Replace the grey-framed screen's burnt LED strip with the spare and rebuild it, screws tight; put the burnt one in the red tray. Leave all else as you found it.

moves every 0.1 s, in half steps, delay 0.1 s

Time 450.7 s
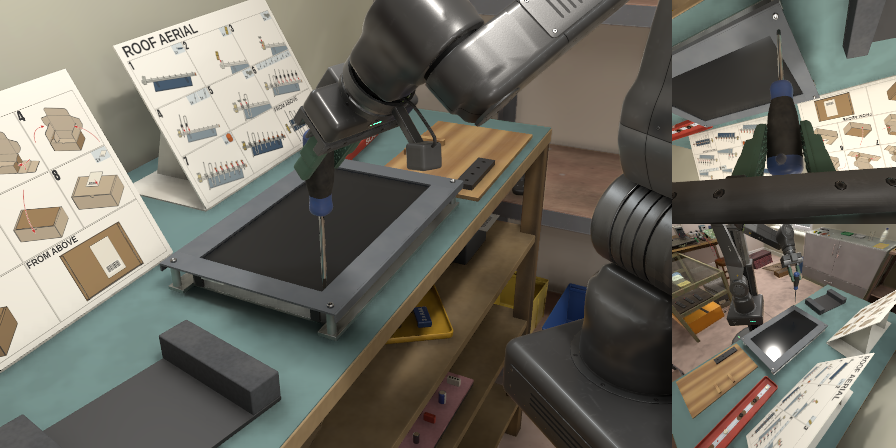C528 R492580436459576550423501436032e592494436

R500524500
R500518500
R501512502
R501508502
hold
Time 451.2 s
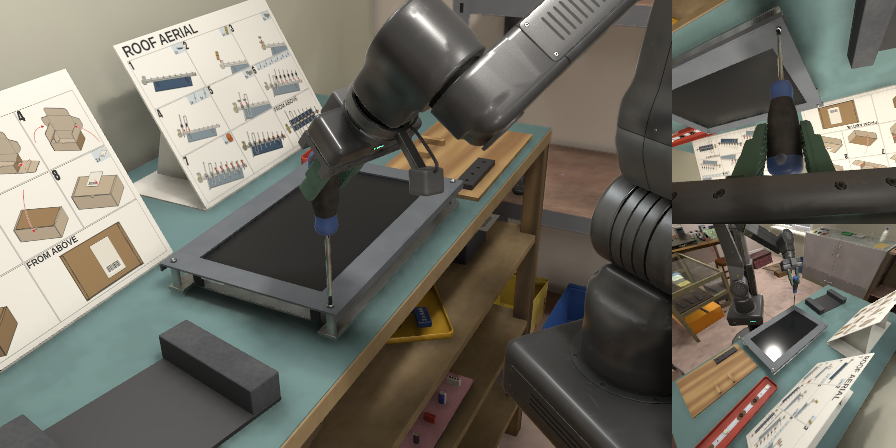C528 R492585436460576550423501436032e589494434

hold
hold
R501504502498514501500
R501504502498526501500
R501504502499532498500
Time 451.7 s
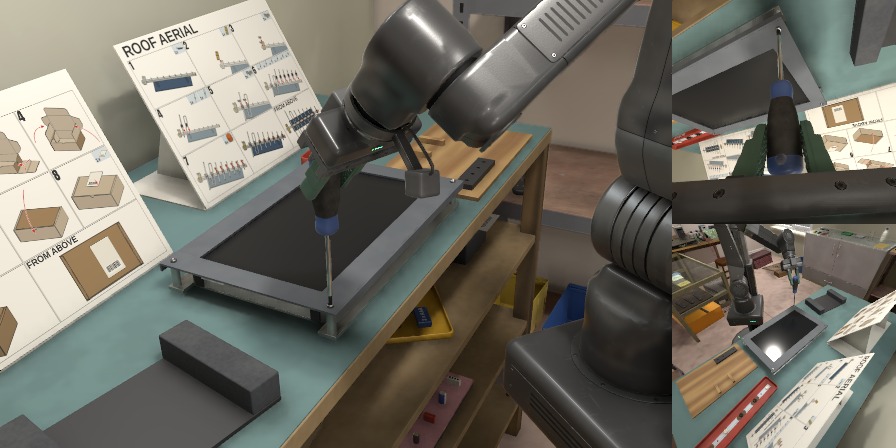C528 R492585436463576553419501442032e588494433

R501504502498534501500
R504504503498536501500
R502504504498538501500
R502504504498538501500
R504504503498538501500
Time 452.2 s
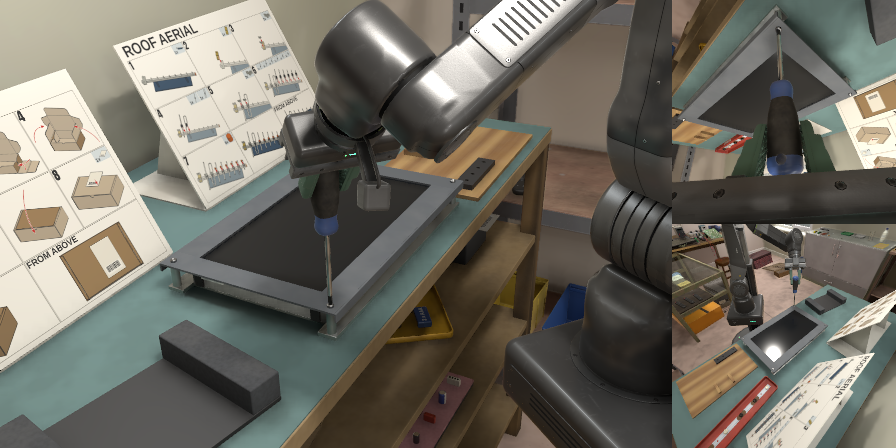C528 R492585436481576562405501470032e578494428

R504504503498538501500
R504504503498538501500
R504504503498538501500
R503504501498538501500
R503504501498532501500
